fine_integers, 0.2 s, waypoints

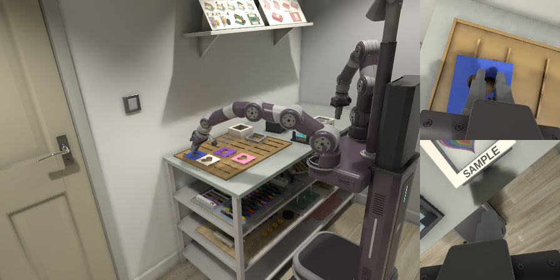R 270 -372 914, 9 -5 -99, -48 -88 0, 0. L 715 380 843, 56 6 -83, 11 -99 0, 16. Base. Camera -432 1190 1445, 72 -58 -37, -65 -75 -8
27027,-37187,91432,30186,-7733,1601,0,71509,37988,84296,-29706,-1618,-9099,1634,0,0,0

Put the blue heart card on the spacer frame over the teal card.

27053,-37198,91418,30187,-7733,1590,0,71335,38674,83334,-29702,-1628,-9086,1634,-19,0,0
